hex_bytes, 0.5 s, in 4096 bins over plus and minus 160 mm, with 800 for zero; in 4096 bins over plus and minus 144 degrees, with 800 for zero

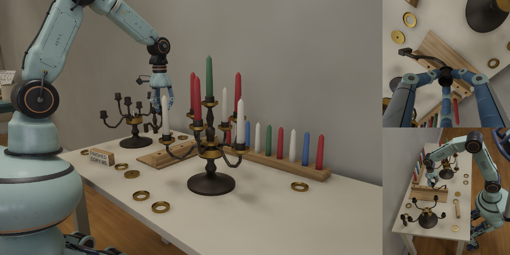R -134 245 1215, -1 100 -3, 60 3 80, 23, tips 0 -21 146, 16 10 146, -16 10 146. Base. Camera 1172, -1 26 96, 100 3 0

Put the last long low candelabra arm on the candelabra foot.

7C5A0174E8078189DAF1D800800800800800800800800800800800800
